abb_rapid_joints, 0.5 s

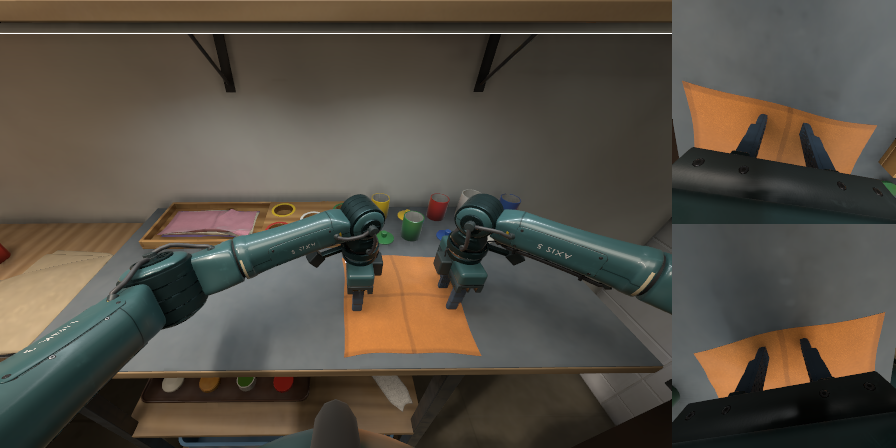R joints 68 49 -78 97 -105 88 137, 471 -243 13, 0 -1 -100, -100 0 0, 45. L joints 67 3 -75 75 -116 96 158, 468 -44 13, 0 0 -100, 100 1 0, 46. Torso joints 401. Base. Head 0 38. Camera 114 0 482, 79 0 -61, 0 -100 0
T_ROB_R: MoveAbsJ [68.5,48.7,-78.0,97.2,-104.6,88.0,137.3], vmax, fine, tool0;
T_ROB_R: g_MoveTo 44.6;
T_ROB_L: MoveAbsJ [67.0,3.1,-75.5,74.9,-115.6,95.7,157.9], vmax, fine, tool0;
T_ROB_L: g_MoveTo 46.3;
Set_torso [400.7];
Set_base [0.0,0.0,0.0];
Set_head [0.0,37.9];

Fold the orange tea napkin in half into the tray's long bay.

T_ROB_R: MoveAbsJ [68.3,48.4,-78.2,96.6,-104.5,88.0,137.0], vmax, fine, tool0;
T_ROB_R: g_MoveTo 41.6;
T_ROB_L: MoveAbsJ [67.0,2.6,-75.7,74.1,-115.5,96.0,157.7], vmax, fine, tool0;
T_ROB_L: g_MoveTo 41.3;
